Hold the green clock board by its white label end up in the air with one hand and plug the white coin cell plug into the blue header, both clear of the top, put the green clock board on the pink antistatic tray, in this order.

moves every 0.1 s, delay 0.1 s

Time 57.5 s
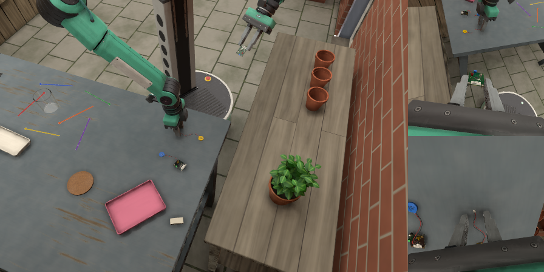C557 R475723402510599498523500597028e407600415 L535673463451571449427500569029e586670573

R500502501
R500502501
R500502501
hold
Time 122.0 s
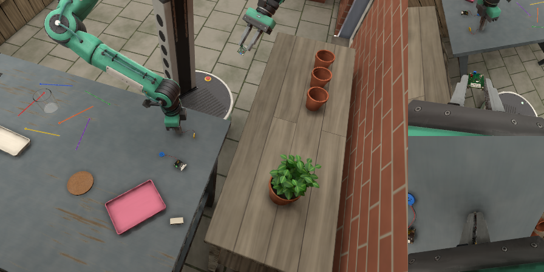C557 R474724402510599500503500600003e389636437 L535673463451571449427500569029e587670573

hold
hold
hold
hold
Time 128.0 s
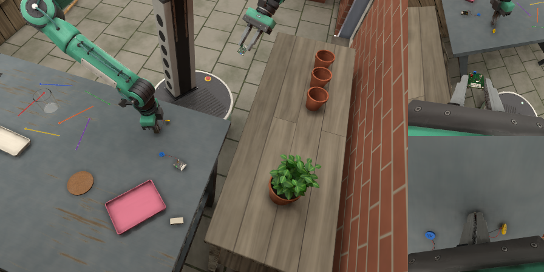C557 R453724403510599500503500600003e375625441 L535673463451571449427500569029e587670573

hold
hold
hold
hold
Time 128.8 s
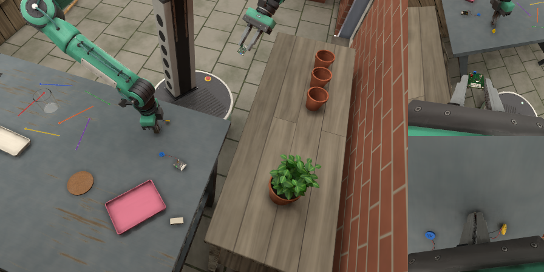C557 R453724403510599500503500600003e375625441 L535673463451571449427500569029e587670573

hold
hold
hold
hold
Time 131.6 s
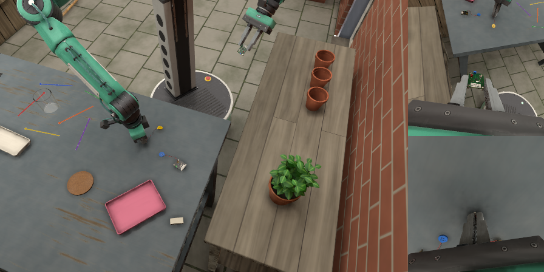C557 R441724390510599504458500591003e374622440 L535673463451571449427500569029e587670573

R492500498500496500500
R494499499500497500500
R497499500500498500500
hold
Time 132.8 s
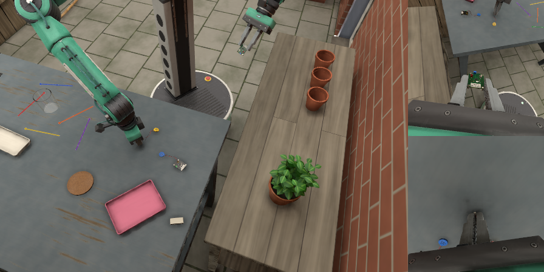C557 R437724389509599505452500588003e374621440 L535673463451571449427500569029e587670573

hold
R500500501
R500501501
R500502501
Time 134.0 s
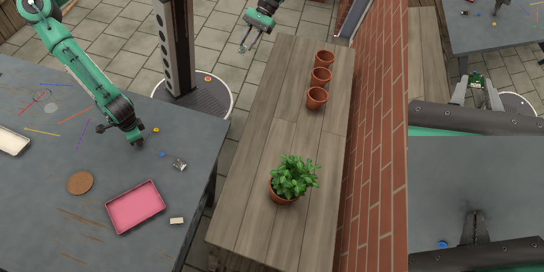C557 R437726389509599505452500588003e374622440 L535673463451571449427500569029e587670573

hold
hold
hold
R500499501500500500517
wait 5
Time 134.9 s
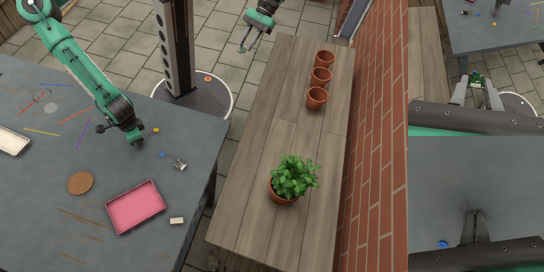C557 R437726389510599505452500588003e374622440 L535673463451571449427500569029e587670573

hold
hold
hold
hold
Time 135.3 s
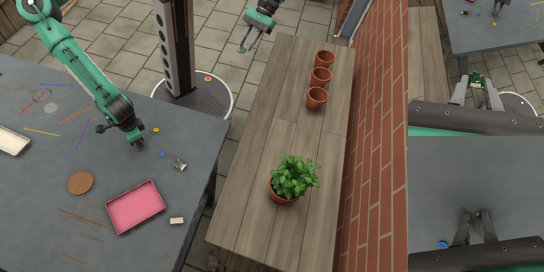C557 R437726389510599505452500588020e374622440 L535673463451571449427500569029e587670573

hold
hold
hold
hold
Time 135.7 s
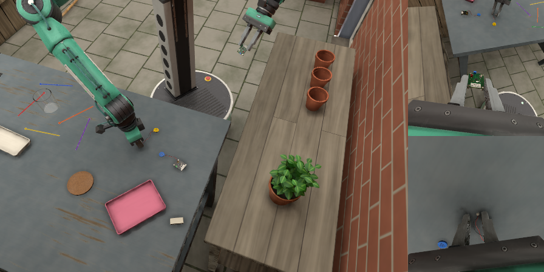C557 R437726389510599505452500588020e374622440 L535673463451571449427500569029e587670573

hold
hold
hold
R500493502
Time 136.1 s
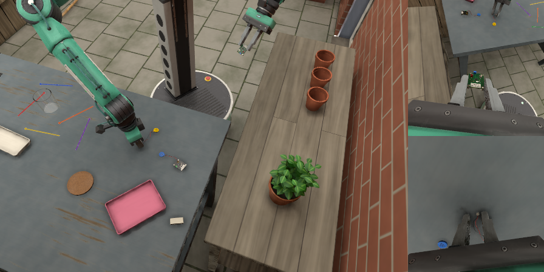C557 R437726389510599505452500588020e374622440 L535673463451571449427500569029e587670573

R500487502
R502480503
R505478506500501501520
R513485514499503502500
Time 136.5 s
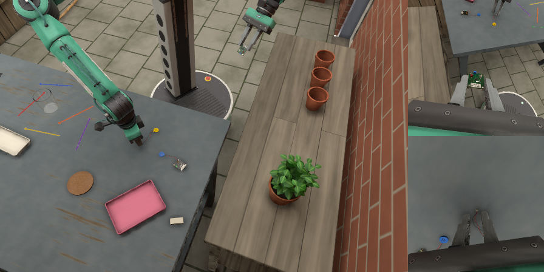C557 R438721389509599505452500588020e373619440 L535673463451571449427500569029e587670573

R522495523499504503500
R526502528499505503500
R526503527498505503500
R522503524499504502500
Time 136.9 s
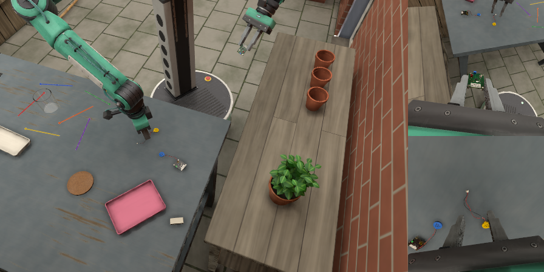C557 R445718397506600503457500590040e373619440 L535673463451571449427500569029e587670573

R516501518499503502500
R508501510
R503500504500501500500
hold
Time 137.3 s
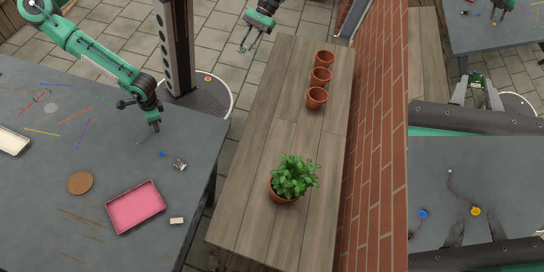C557 R452719404503600501461500592040e375622440 L535673463451571449427500569029e587670573

R500499501
R499499500500500500488
R494499495500500499500
R487498488500501498500
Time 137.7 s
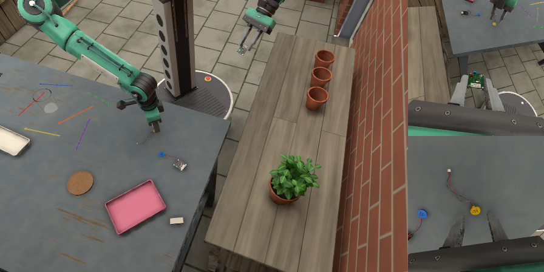C557 R452719404503600502461500592033e375622440 L535673463451571449427500569029e587670573

R478498481501501498500
R474498475501502497500
R473499474501502496500
R476501477501502497500
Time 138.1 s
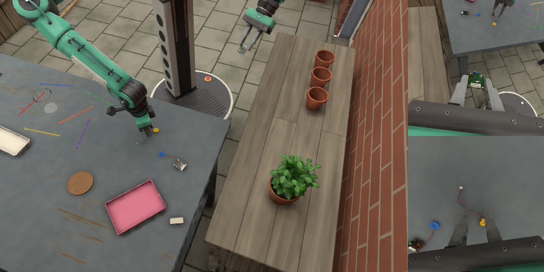C557 R444719396507600503463500593028e372619440 L535673463451571449427500569029e587670573

R485504487
R495506495500500499500
R500505501
hold
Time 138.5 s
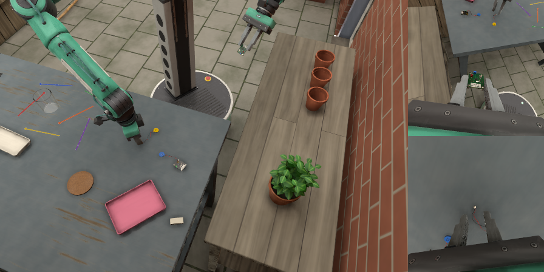C557 R437721390510599504464500593028e372619441 L535673463451571449427500569029e587670573

hold
R500499501
hold
hold
R506497507499498502512
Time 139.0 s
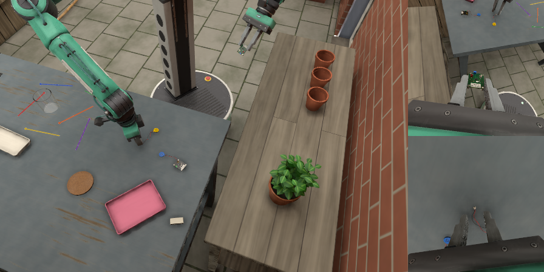C557 R438721390510599504464500593028e372619441 L535673463451571449427500569029e587670573

R513495514498496504500
R520493521497495506500
R524493525497494507500
R526494527497493508500
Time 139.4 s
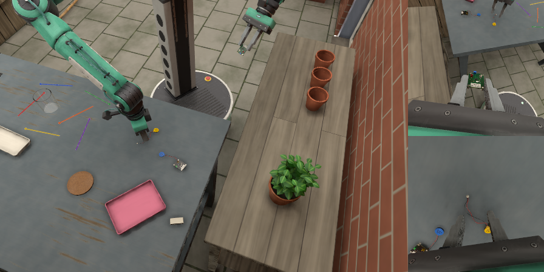C557 R443719396504600501459500591040e373619440 L535673463451571449427500569029e587670573

R523498525497493507500
R515507516498495504500
R505515507499498502500
R501516502
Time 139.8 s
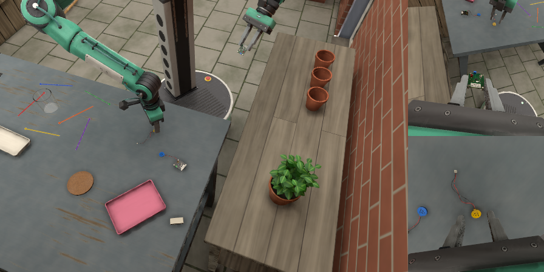C557 R451720404496600497452500588040e376624439 L535673463451571449427500569029e587670573

R500512501
R500507501
R499505501
hold
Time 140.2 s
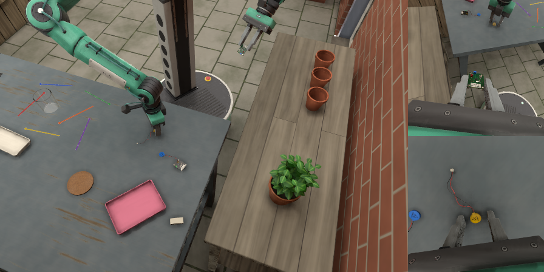C557 R451725404495600497452500588040e378627440 L535673463451571449427500569029e587670573

hold
R500500501500500500475
hold
hold
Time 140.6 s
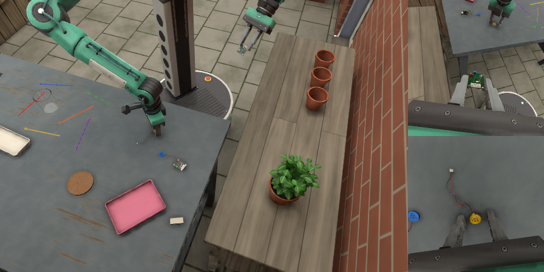C557 R451726404495600498452500588028e379627440 L535673463451571449427500569029e587670573

hold
hold
R500500501500500500495
hold
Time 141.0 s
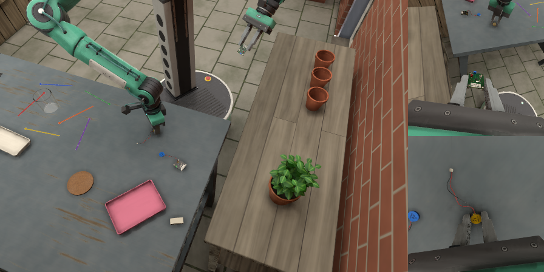C557 R451726404495600498452500588019e379628440 L535673463451571449427500569029e587670573

hold
R500496501
R500491501
R500486500
R500483501
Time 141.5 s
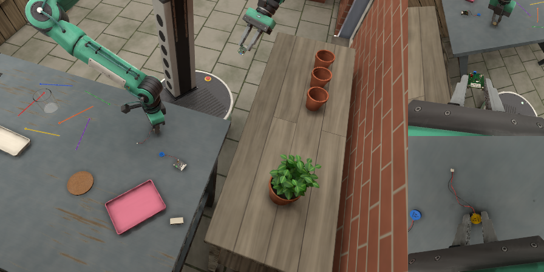C557 R451724404495600498452500588019e378627440 L535673463451571449427500569029e587670573

R501482501
R501482501
R500485501
R500489501
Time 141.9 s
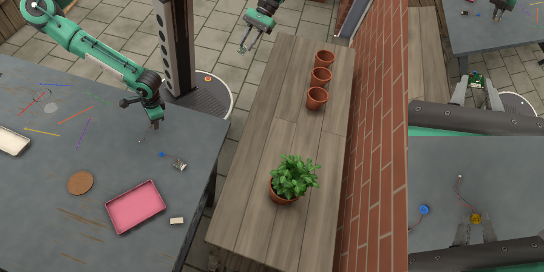C557 R451717404495600498452500588019e376623439 L535673463451571449427500569029e587670573

R500494501
hold
hold
hold
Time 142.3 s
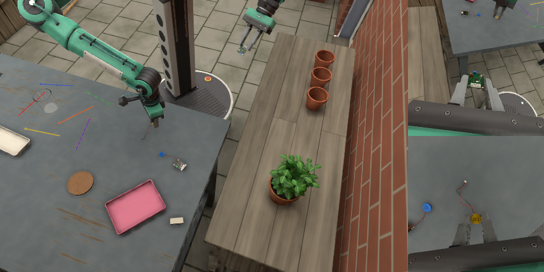C557 R451715404495600498452500588019e376622439 L535673463451571449427500569029e587670573

hold
R499495501
R499490501
R500484501
R501482501
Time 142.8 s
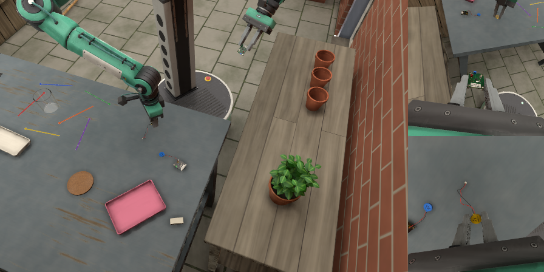C557 R451713404495600498452500588019e375621439 L535673463451571449427500569029e587670573

R501480501
R500480501
R500483501
R500488501
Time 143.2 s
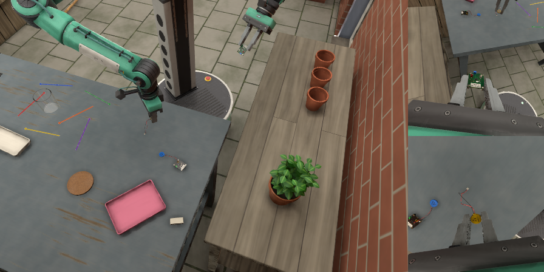C557 R451705404495600498452500588019e373617439 L535673463451571449427500569029e587670573

R500493501
hold
hold
hold
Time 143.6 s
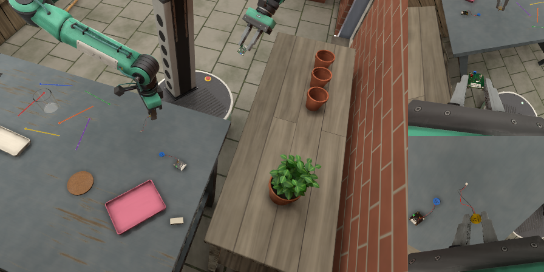C557 R451702404495600498452500588019e373616439 L535673463451571449427500569029e587670573

hold
hold
hold
hold
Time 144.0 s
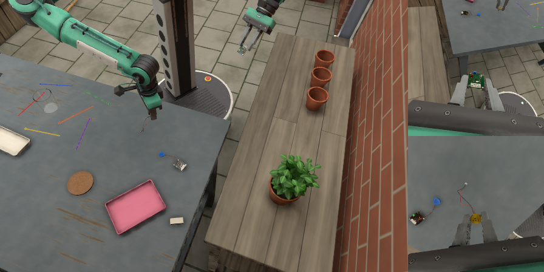C557 R451702404495600498452500588019e373616439 L535673463451571449427500569029e587670573

hold
hold
hold
R500505501
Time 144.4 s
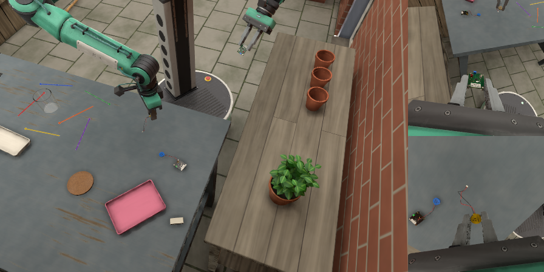C557 R451702404495600498452500588019e373616439 L535673463451571449427500569029e587670573

R500512501
R499519502e504506499
R500523501
R502523500
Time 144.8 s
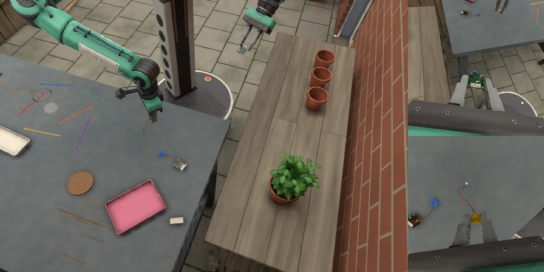C557 R451707404495600498452499588019e374617439 L535673463451571449427500569029e587670573

R503521500
R505518500
R507515500
R509513499
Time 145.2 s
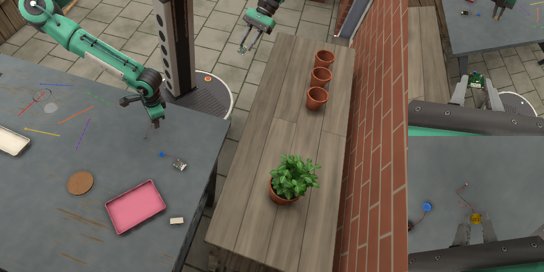C557 R452716404495600498452500588019e377623438 L535673463451571449427500569029e587670573

R509511499
R509511499
R508511499
R506510499
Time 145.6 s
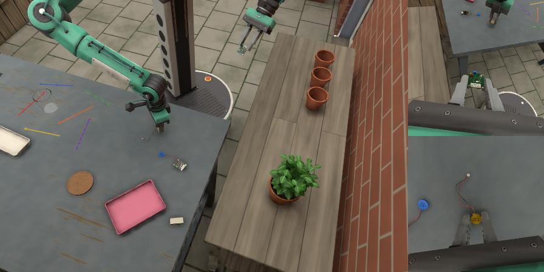C557 R456721403495600498452500588019e381628438 L535673463451571449427500569029e587670573

R503507500
R501505501
R500503501500500500513
hold
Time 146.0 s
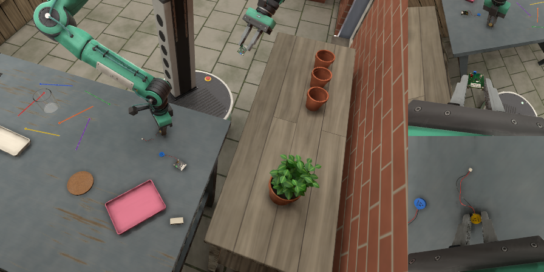C557 R458725402495600498452500588019e383630438 L535673463451571449427500569029e587670573

R500500501
hold
hold
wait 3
R500493501499500500496
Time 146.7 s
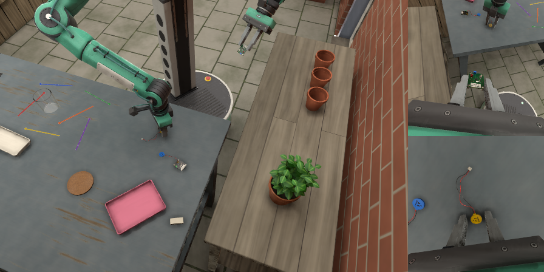C557 R458726402495600498452500588032e383631438 L535673463451571449427500569029e587670573

R499487501
R497480499500501499500
R494478498501503498500
R485486494502507496500
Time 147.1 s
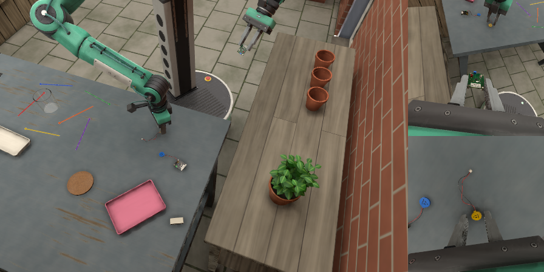C557 R457720402496600497453500588028e382628438 L535673463451571449427500569029e587670573

R476498490502510494500
R471504487502512493500
R472504488503511492500
R477503490502510493500
